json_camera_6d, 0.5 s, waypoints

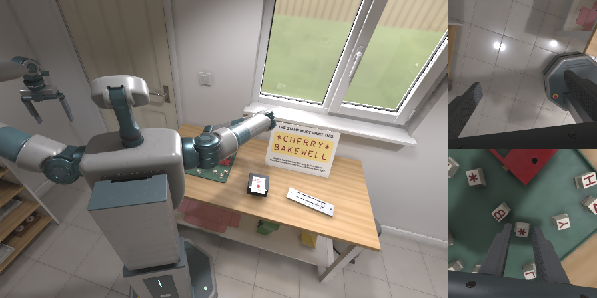R -97 97 1475, -4 74 68, 32 65 -69, 32. L -809 -143 1081, -4 74 67, 98 -9 16, 128. Base. Camera 1112, 4 -74 -67
{"right": {"position": [-0.097, 0.097, 1.475], "rotation": [0.947, -0.186, 0.262, 0.319, 0.650, -0.689], "gripper": 0.032}, "left": {"position": [-0.809, -0.143, 1.081], "rotation": [-0.177, -0.669, 0.722, 0.983, -0.092, 0.156], "gripper": 0.128}, "base": [0.000, 0.000, 0.000]}

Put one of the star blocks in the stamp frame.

{"right": {"position": [-0.097, 0.105, 1.481], "rotation": [0.947, -0.186, 0.262, 0.319, 0.651, -0.689], "gripper": 0.032}, "left": {"position": [-0.810, -0.142, 1.080], "rotation": [-0.177, -0.669, 0.722, 0.983, -0.092, 0.156], "gripper": 0.128}, "base": [0.000, 0.000, 0.000]}
